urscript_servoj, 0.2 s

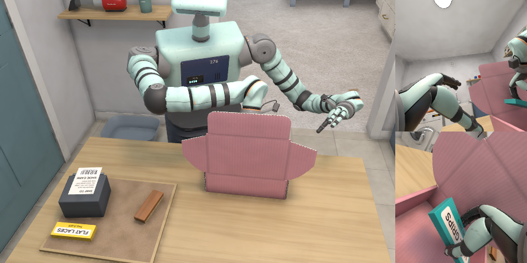R joints 106 22 -73 88 107 -133 153, 541 45 109, -2 -5 -100, 92 -38 0, 50, tips 12 6 104, 18 68 105, 3 69 105. L joints 21 36 23 106 127 -60 -8, 535 292 164, 39 -84 -37, -62 6 -78, 81, tips 13 10 103, 18 -89 104, 3 -90 105. Torso joints 161. Base. Camera 1314 -254 843, -78 14 -61, 21 98 -5
servoj([1.8533, 0.3918, -1.2737, 1.5332, 1.8716, -2.3160, 2.6708]) # right
rq_move(96) # right
set_thumb([0.012, 0.006, 0.104]) # right
set_index([0.018, 0.068, 0.105]) # right
set_middle([0.003, 0.069, 0.105]) # right
servoj([0.3745, 0.6323, 0.4071, 1.8510, 2.2108, -1.0477, -0.1480]) # left
rq_move(0) # left
set_thumb([0.013, 0.010, 0.103]) # left
set_index([0.018, -0.089, 0.104]) # left
set_middle([0.003, -0.090, 0.105]) # left
set_torso([0.161])
set_base([0.000, 0.000, 0.0000])

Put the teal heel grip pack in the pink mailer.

servoj([1.8003, 0.3769, -1.2793, 1.5358, 1.8067, -2.2958, 2.6662]) # right
rq_move(142) # right
set_thumb([0.013, 0.023, 0.103]) # right
set_index([0.017, 0.057, 0.104]) # right
set_middle([0.003, 0.063, 0.104]) # right
servoj([0.3752, 0.6316, 0.4068, 1.8487, 2.2115, -1.0487, -0.1493]) # left
set_base([0.000, 0.000, 0.0003])
